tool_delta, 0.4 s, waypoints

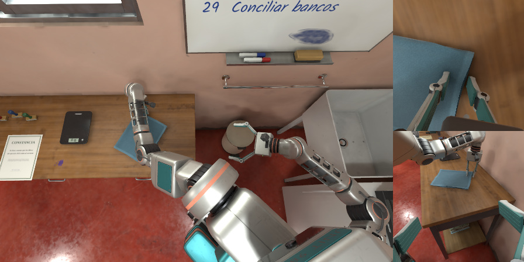R 172 869 230, -85 48 23, 18 -16 97, 144. L -331 1120 468, -6 99 -9, 46 11 88, 36. Camera 1942, 0 95 31, 100 0 0

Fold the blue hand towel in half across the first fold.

R500500500 L500500501500500500491
